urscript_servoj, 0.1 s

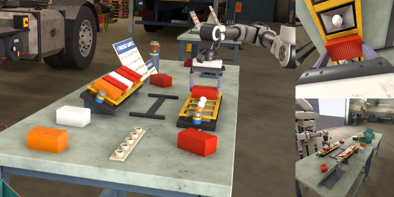R joints 76 94 -81 138 -81 92 -26, 559 -33 69, 0 1 -100, 100 -2 0, 93. Torso joints 618. Base. Camera 473 1526 427, 19 -95 -25, -98 -21 4
servoj([1.3218, 1.6399, -1.4172, 2.4070, -1.4091, 1.6102, -0.4579])
rq_move(39)
set_torso([0.618])
set_base([0.000, 0.000, 0.0000])

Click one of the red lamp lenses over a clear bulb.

servoj([1.3235, 1.6258, -1.4550, 2.4134, -1.4473, 1.5937, -0.4571])
rq_move(62)
